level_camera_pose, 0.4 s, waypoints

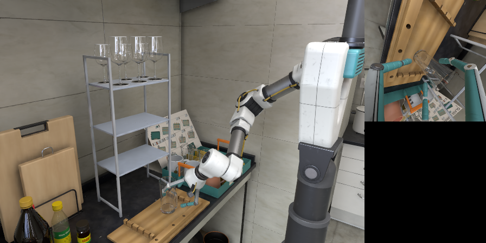R -24 637 976, -47 75 46, -56 -66 50, 87, tips 0 -50 199, 43 25 200, -43 25 199. Base. Camera 746, 0 31 95, 100 -1 0
R494659494453575546444434550087t500500500i500500500m500500500 B500500500

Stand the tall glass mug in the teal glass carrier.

R492638498470592523418462543085t500501500i499500500m501499500
